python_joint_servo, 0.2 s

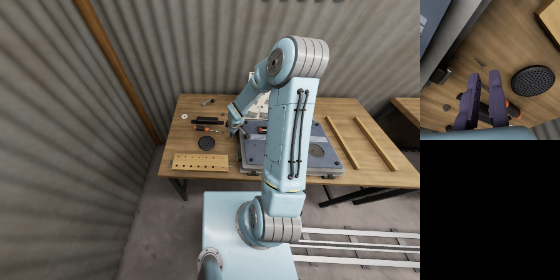R joints 3 37 14 121 -28 28 -31, 489 61 105, 1 0 -100, -78 62 0, 12. Torso joints 563. Base. Head 0 55. Camera 12 185 740, 57 0 -82, 0 -100 0
arm.servo_j([0.052, 0.643, 0.250, 2.110, -0.495, 0.491, -0.537])
arm.gripper.move(0.012)
torso.move(0.563)
base.move(0.000, 0.000, 0.000)
head.move(0.000, 0.961)

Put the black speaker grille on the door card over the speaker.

arm.servo_j([-0.140, 0.650, 0.193, 2.099, -0.410, 0.486, -0.285])
